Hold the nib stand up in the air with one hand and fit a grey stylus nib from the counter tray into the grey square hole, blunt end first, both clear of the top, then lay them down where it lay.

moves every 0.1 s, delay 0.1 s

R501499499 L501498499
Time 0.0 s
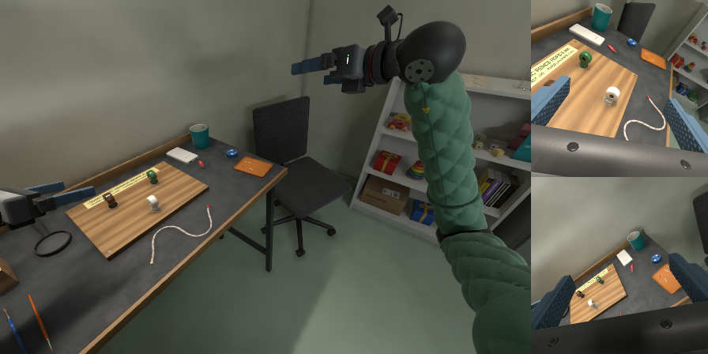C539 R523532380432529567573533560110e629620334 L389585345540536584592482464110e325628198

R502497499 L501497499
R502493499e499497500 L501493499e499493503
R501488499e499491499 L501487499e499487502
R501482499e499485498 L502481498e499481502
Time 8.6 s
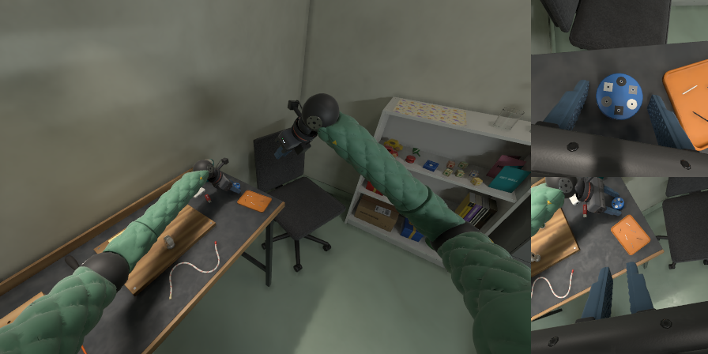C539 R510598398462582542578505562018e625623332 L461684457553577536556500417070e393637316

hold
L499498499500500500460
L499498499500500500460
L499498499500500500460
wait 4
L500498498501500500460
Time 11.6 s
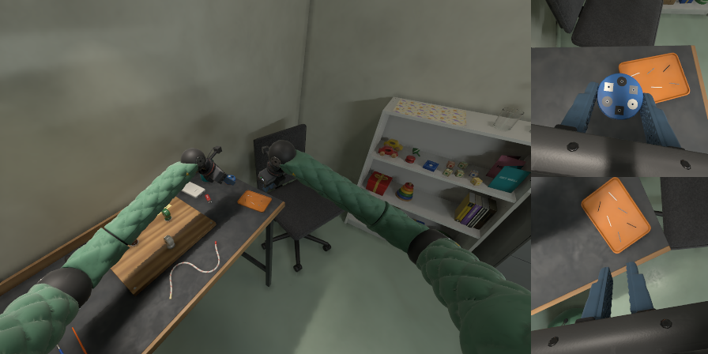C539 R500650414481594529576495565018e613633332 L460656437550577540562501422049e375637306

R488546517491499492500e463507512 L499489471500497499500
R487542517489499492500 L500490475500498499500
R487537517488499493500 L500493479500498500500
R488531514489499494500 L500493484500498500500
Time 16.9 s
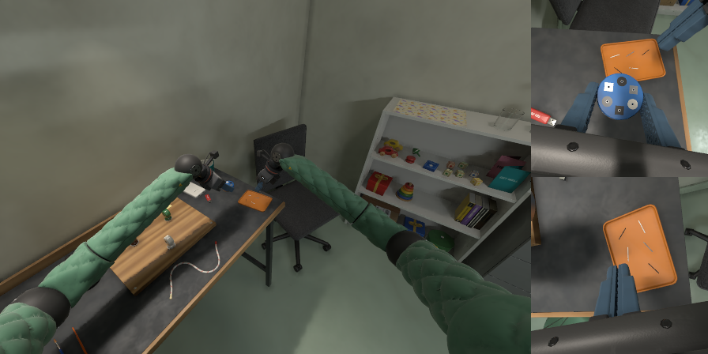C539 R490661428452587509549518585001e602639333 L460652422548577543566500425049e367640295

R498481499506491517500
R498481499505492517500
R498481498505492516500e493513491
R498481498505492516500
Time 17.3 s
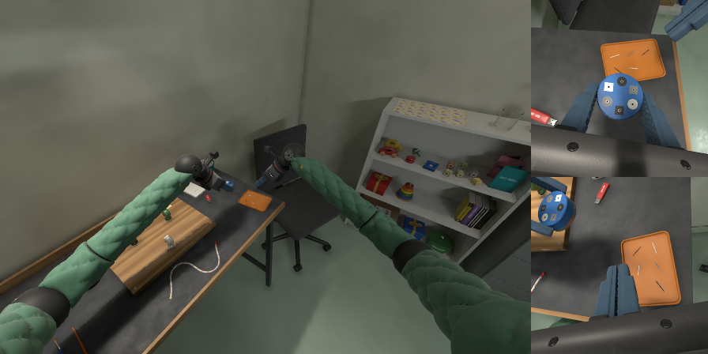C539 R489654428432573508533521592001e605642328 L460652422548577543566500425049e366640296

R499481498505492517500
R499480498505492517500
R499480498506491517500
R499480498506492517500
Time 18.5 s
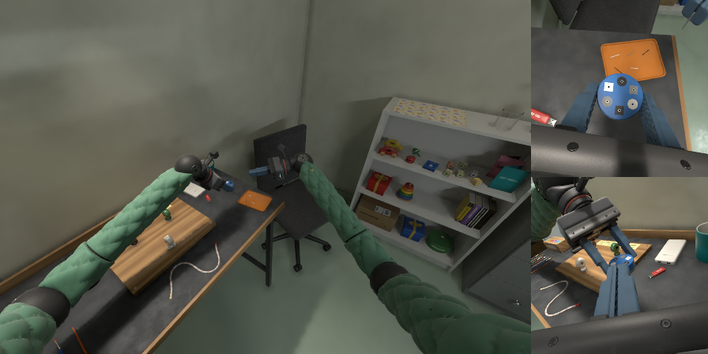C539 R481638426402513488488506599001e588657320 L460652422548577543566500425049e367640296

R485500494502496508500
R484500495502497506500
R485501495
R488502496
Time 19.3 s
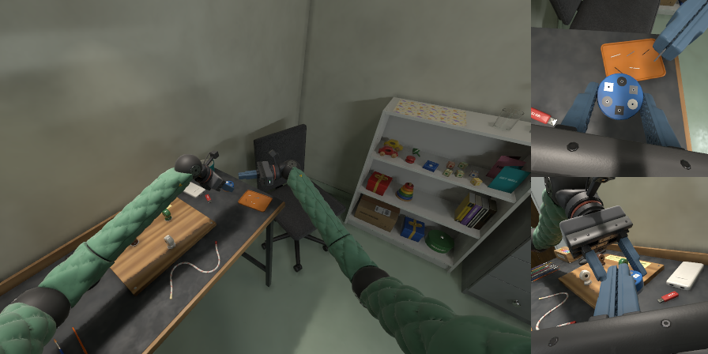C539 R471639423402500482482500598001e577661319 L460652422548577543566500425049e367640296

R499498499
R492499498e487498505
R484501496e482499505
R479502495e481499505
R480501495e483498506
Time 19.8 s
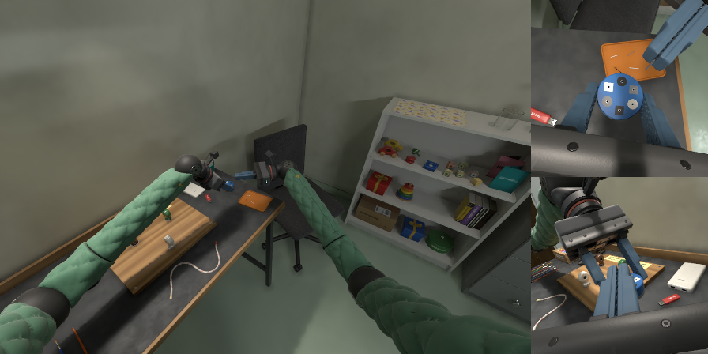C539 R467640423402500481481500598001e574661319 L460652422548577543566500425049e367640296

R485500496e486498506
R490500497e488497505
R494500497e491497505
R498498498e493497505
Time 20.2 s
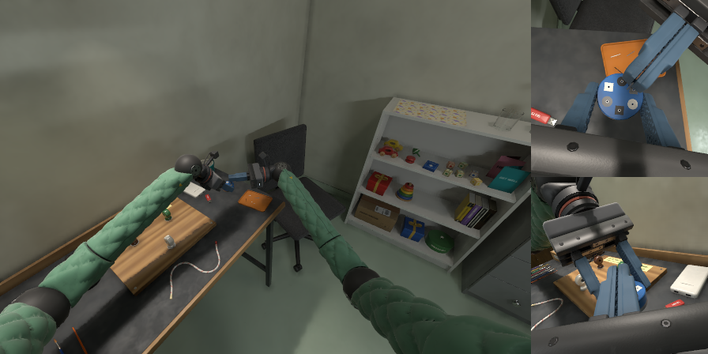C539 R461641422402500481481500598001e571662319 L460652422548577543566500425049e367640296

hold
hold
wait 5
R503500498
R506501497501500500500
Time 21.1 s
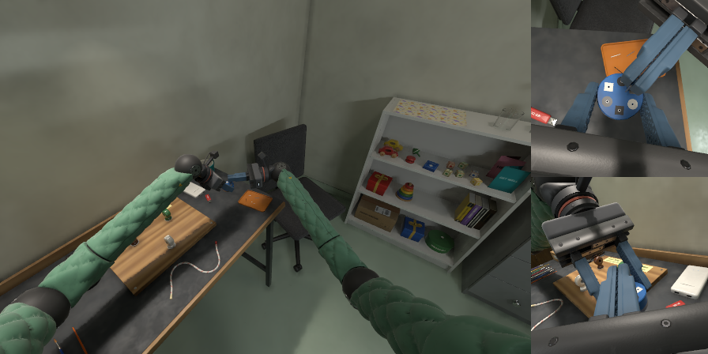C539 R461641421402500482482500598001e570662319 L460652422548577543566500425049e367640296

R507501497
R506500497
R504501498
R503502499
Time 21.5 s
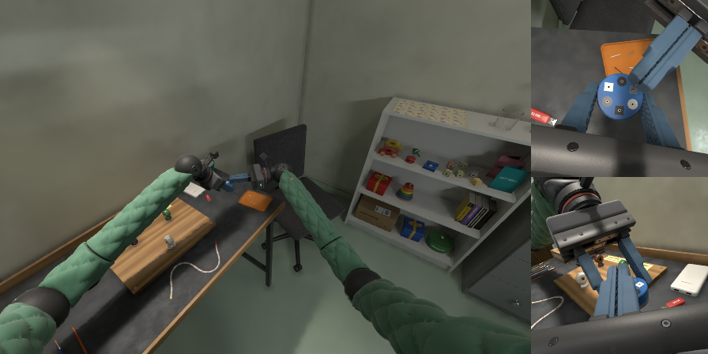C539 R463641421402500482482499598001e572662318 L460652422548577543566500425049e367640296

R501502499
R501501498
R501501498
hold
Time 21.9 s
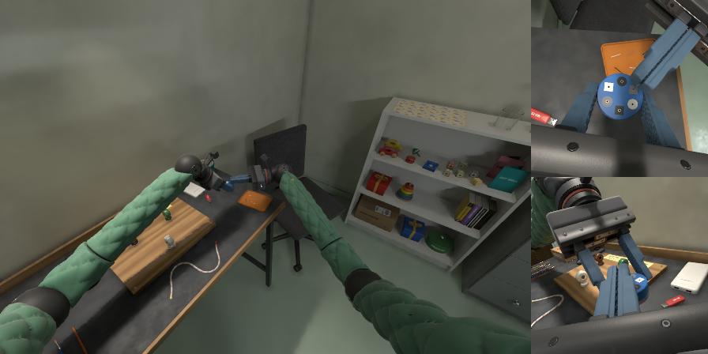C539 R463643421402500482482499598001e572663318 L460652422548577543566500425049e367640296

R501500499
R501500499
hold
hold
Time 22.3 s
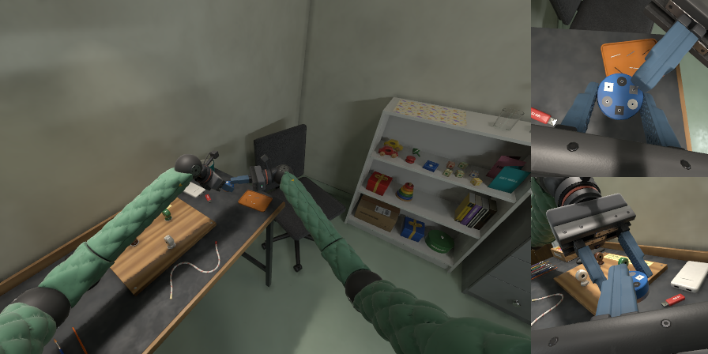C539 R463644421402500482482499598000e572663318 L460652422548577543566500425049e367640296

hold
R501498499500500500509
hold
hold
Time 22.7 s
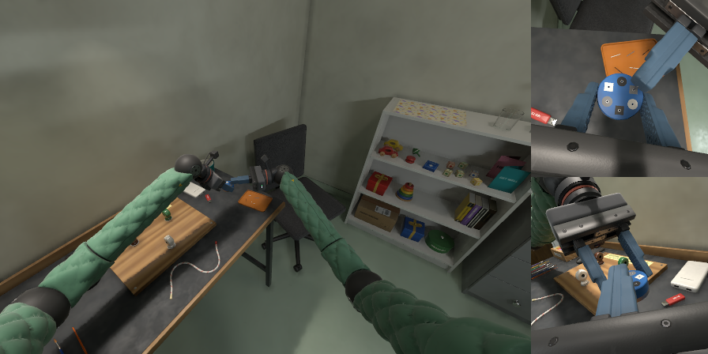C539 R463644421402500481481499598000e572663318 L460652422548577543566500425049e367640296

hold
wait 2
R499499498
R498500498
R498502498500500500503
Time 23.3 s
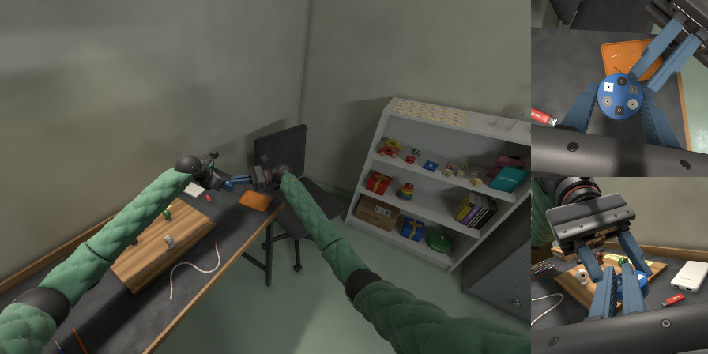C539 R463644421402500482482500598008e572663318 L460652422548577543566500425049e367640296

R499502499500500500503
R499501499500500500503
R500500498500500500497
hold
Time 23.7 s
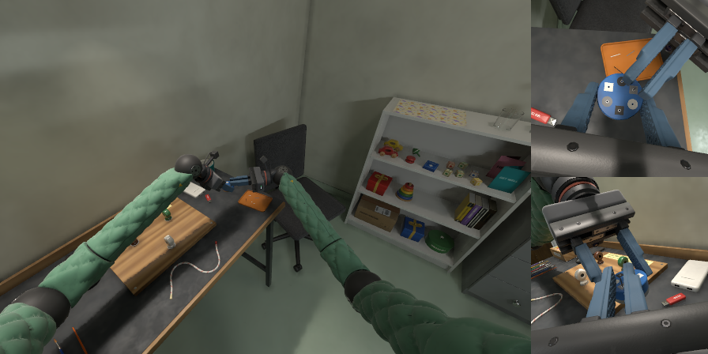C539 R462645421402500482482500598011e571663317 L460652422548577543566500425049e367640296

hold
hold
hold
R501498500500500500497
hold
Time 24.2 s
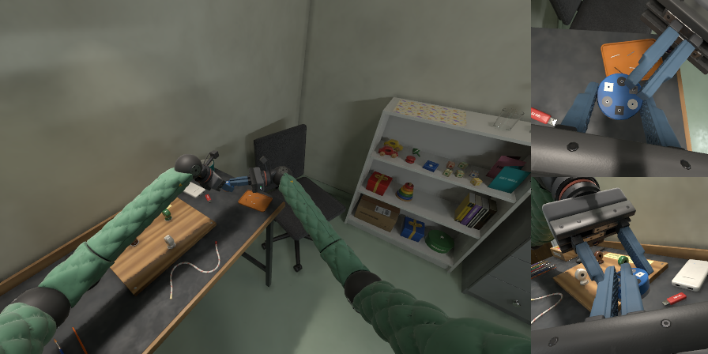C539 R462645420402500482482500598006e571663317 L460652422548577543566500425049e367640296

hold
hold
R500499499
hold
R501500499
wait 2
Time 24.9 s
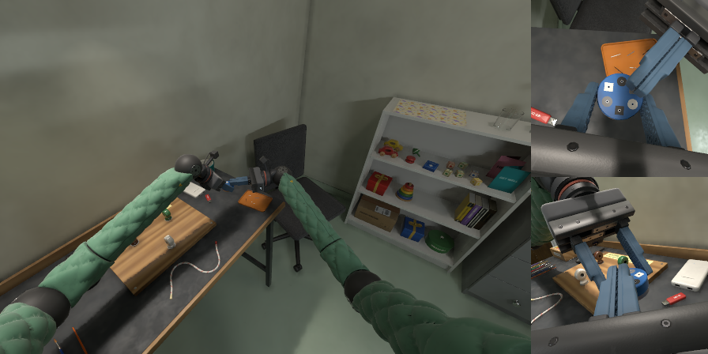C539 R462645421402500481481500598000e571663317 L460652422548577543566500425049e367640296

hold
R501499499501500500507
hold
R500499499500500500500
R500498499
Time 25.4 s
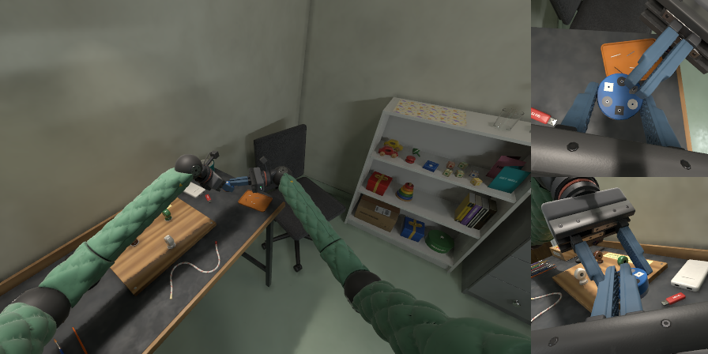C539 R462646421402500481481499598005e571663317 L460652422548577543566500425049e367640296

hold
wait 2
R508498500
R515498501
R521498502500502498500
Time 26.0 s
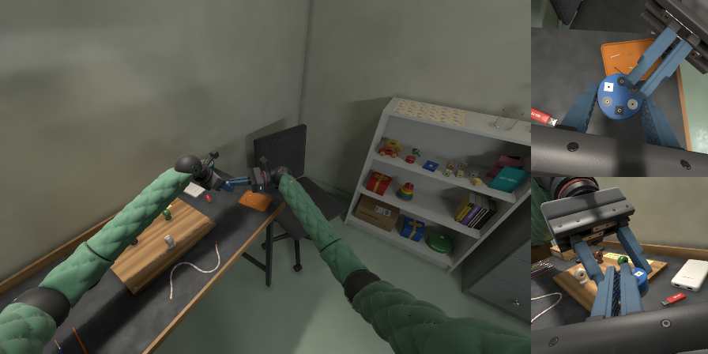C539 R463645421402500481481500598005e572663317 L460652422548577543566500425049e367640296

R523497502500503495500 L501499500
R523497501500505491500 L501502508500501500500
R521497500499506489500 L502506518500502500500
R519498499499507488500 L502511528500504500500
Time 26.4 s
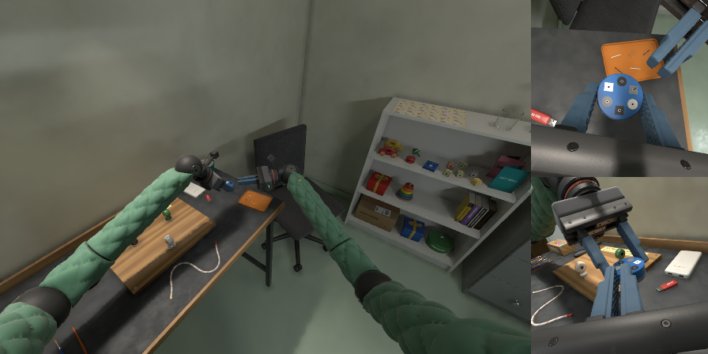C539 R472645422401507486486501599005e580662317 L460652423548577542566500425049e367640296

R520497500500508486500 L502514535501505500500
R519498499500507486500 L502515538501505500500
R519497499499507486500e523488505 L502517538500504500500
R519497498499508486500 L502519536500504500500
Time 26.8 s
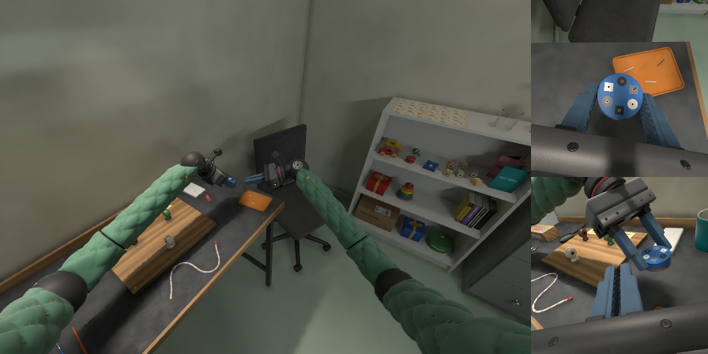C539 R479645422403525496496504600005e593659316 L461659437551577539561500421049e374638305

R519496498500508486500 L501521531501503500500
R520496498500508486500 L501522526501502500500
R519497498499507486500 L500522520501501500500
R518497498499507486500 L500521516
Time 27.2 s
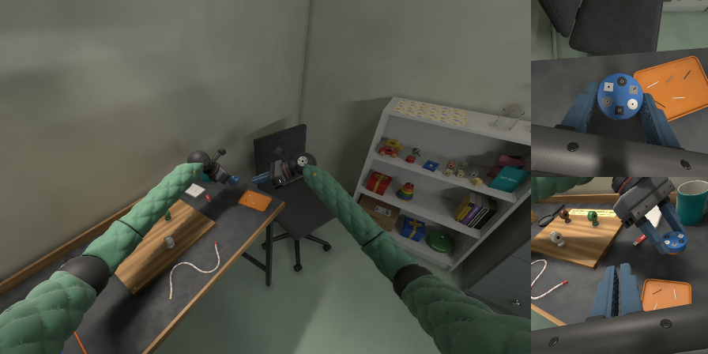C539 R487644421410544506509504600005e605653317 L462668451553576537557500418049e384635313

R517497498500507487500 L499521512
R516496498500507488500 L499519508500500500500
R515497498499506489500 L499517504
R513497498499505490500 L499513501
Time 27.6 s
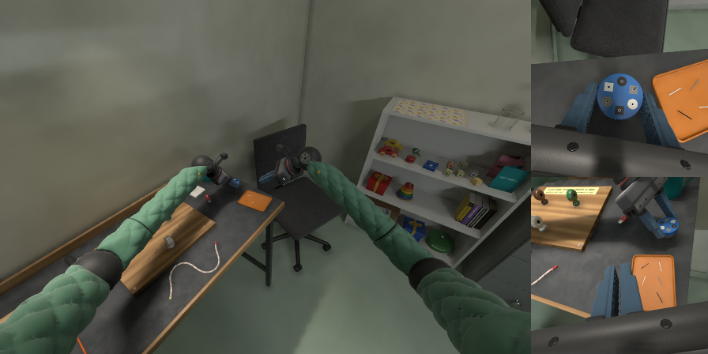C539 R495644421421560515520502598005e614647318 L462678457553576536556500417049e390635316

R511497499500504492500 L499512499e516503504
R508498499500503494500 L499508498
R506498498500502495500 L500505498
hold
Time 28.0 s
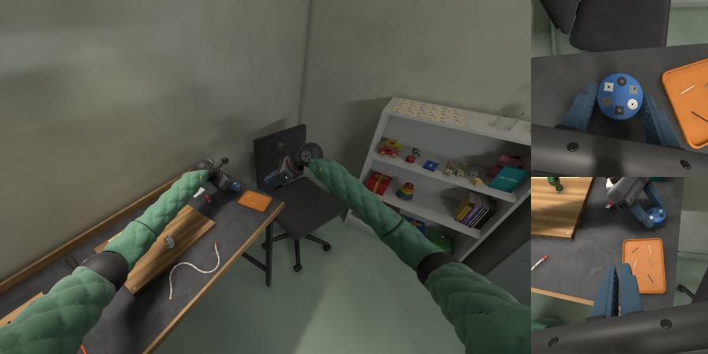C539 R500643421430569519526500597005e618643320 L462684457553576536556500417049e393637316

hold
L499499499
hold
hold
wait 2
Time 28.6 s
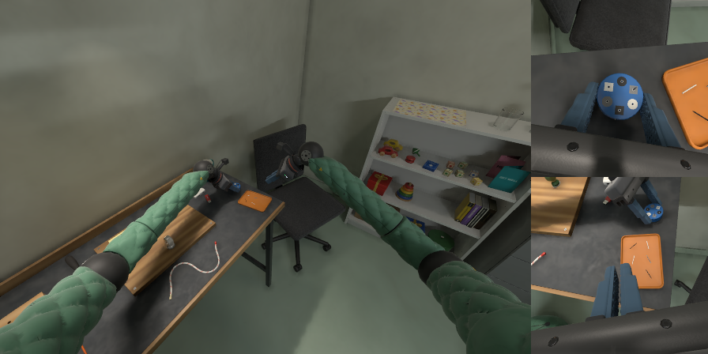C539 R500643421432570519527500596005e618642320 L462684458553577536556500417049e393637316

R497498499
hold
hold
hold
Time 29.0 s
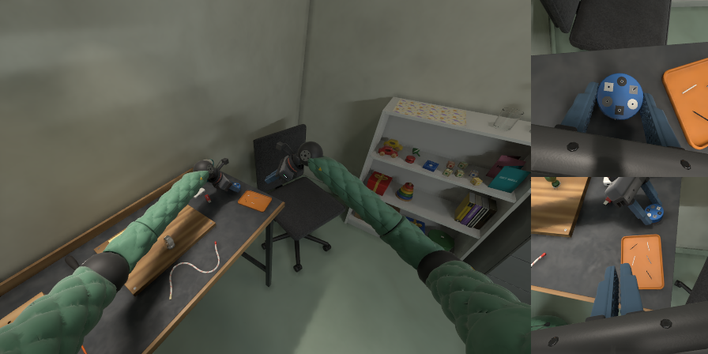C539 R500643421432570519527500596005e618642321 L462684458553577536556500417049e393637316

L499498498
hold
hold
hold
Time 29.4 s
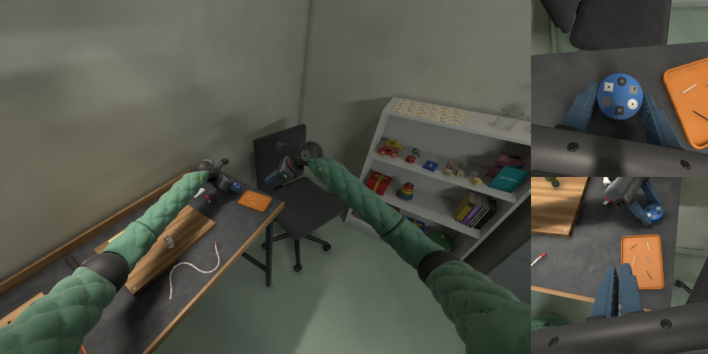C539 R500643421432570519527500596005e618642320 L462684457553577536556500417049e393637316

hold
hold
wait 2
L500498498500500500519
hold
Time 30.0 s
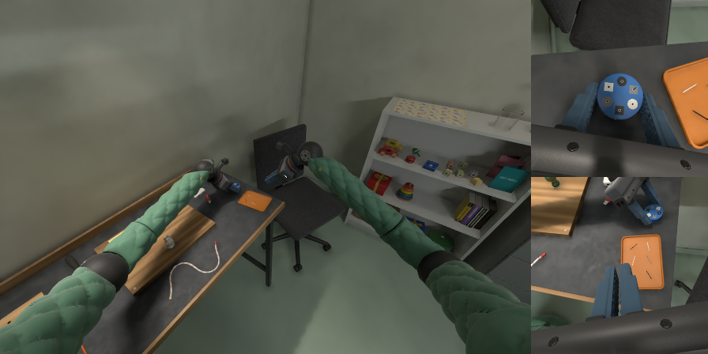C539 R500643421432570519527500596005e618642320 L462684457553577536556500417049e393637316

hold
L499498499
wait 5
L498497498
hold
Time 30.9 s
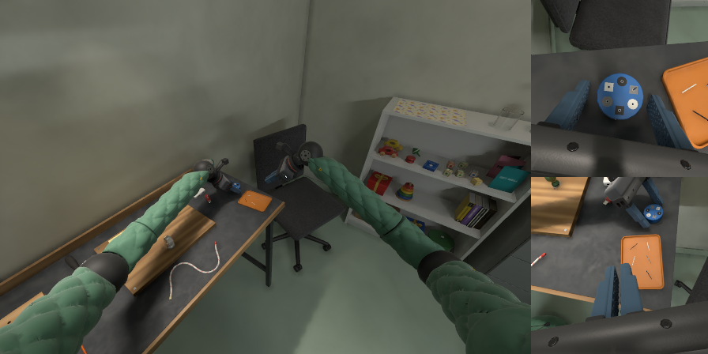C539 R500643421432570519527500596005e618642320 L462684457553577536556500417068e393637316

L498498498
hold
hold
L494491496
L489483492
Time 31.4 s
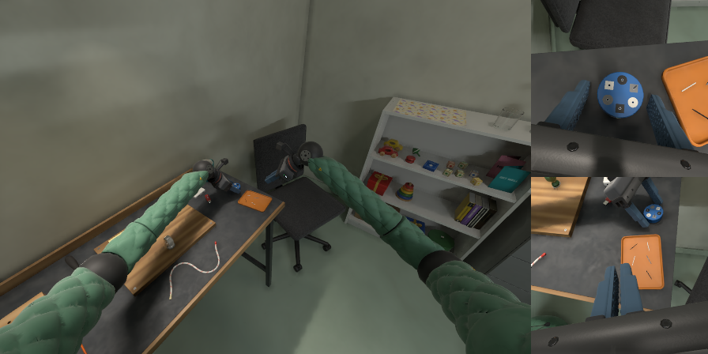C539 R500643421432570519527500596005e618642320 L461684457553577536556500417068e393637316

R499498498 L484473489
L483468487
L482463487
L483462487
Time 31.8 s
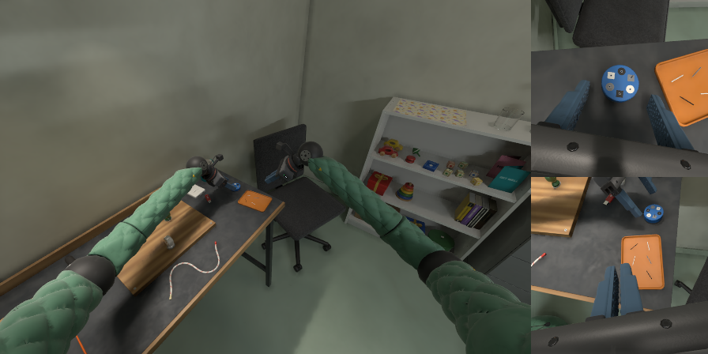C539 R500643421432570519527500596005e618642320 L456675453553577537556500417068e385636313

R500499499 L485465489
L486469490
L489473491e495494502
L490478493e498496502
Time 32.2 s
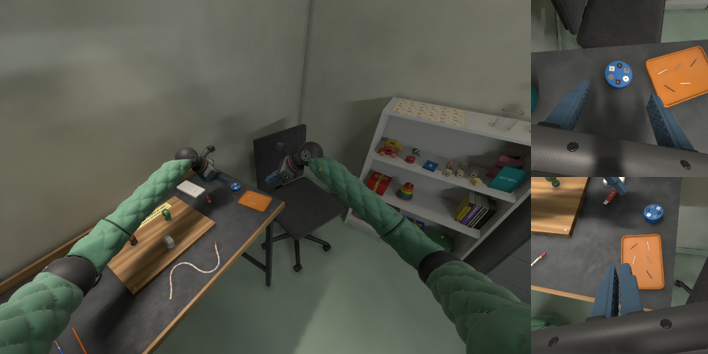C539 R500643421432570519527500596005e619642320 L450661449553577536556500417068e376632310

L495487496
L498494498
hold
hold
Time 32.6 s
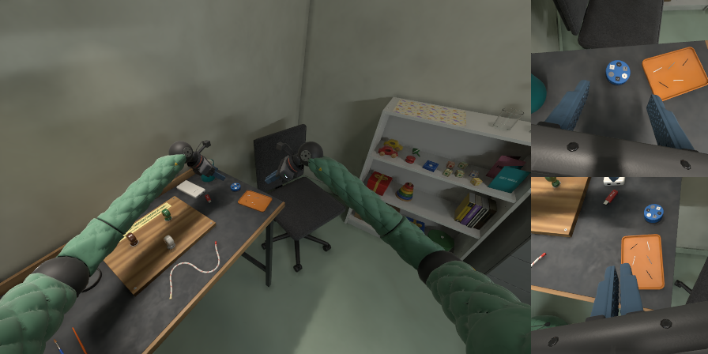C539 R500643421432570519527500596005e619642320 L447656448553577536556500417068e373631310

hold
hold
hold
hold
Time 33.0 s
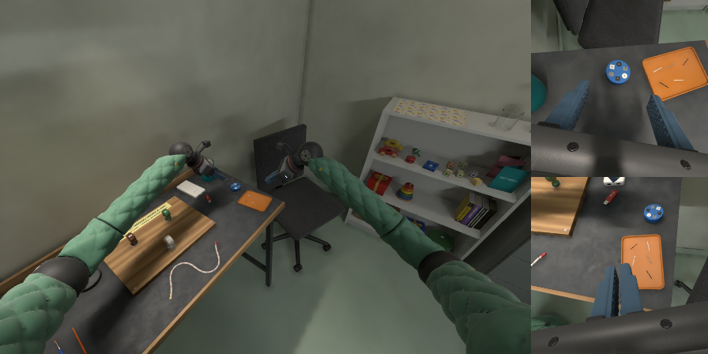C539 R500643421432570519527500596005e619642320 L447656447553577536556500417068e373631309

hold
hold
hold
hold
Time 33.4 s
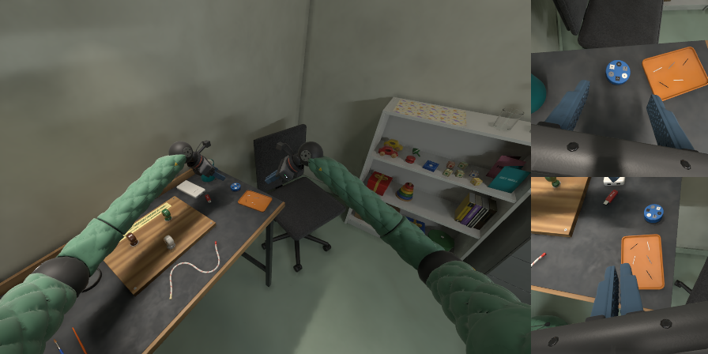C539 R500643421432570519527500596005e619642320 L447656447553577536556500417068e373631309

done
